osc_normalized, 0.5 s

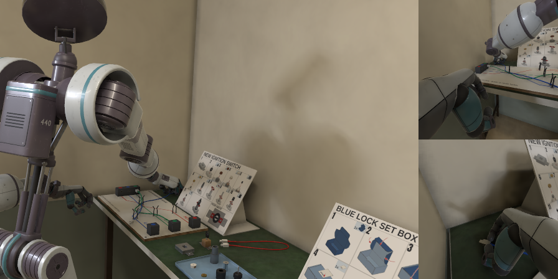R 944 72 801, 59 7 -81, 23 -97 8, 1, tips 25 42 133, 27 71 135, 9 55 80. L 467 252 810, 27 -50 -82, -96 -10 -26, 10, tips 24 -37 134, 26 -79 135, 8 -54 93. Base. Camera -975 -980 1481, 90 41 -17, 42 -91 6

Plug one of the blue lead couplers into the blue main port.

[-0.079, 0.010, 0.178, -0.003, -0.002, 0.124, 1.00, 0.011, 0.067, -0.036, 0.016, -0.066, -0.038, 0.000, 0.005, -0.004, 0.000, 0.000, 0.000, 0.000, 0.000, 0.000, 0.84, 0.000, 0.000, 0.000, 0.000, 0.000, 0.000, 0.000, 0.000, 0.000, 0.000, 0.000, 0.000]
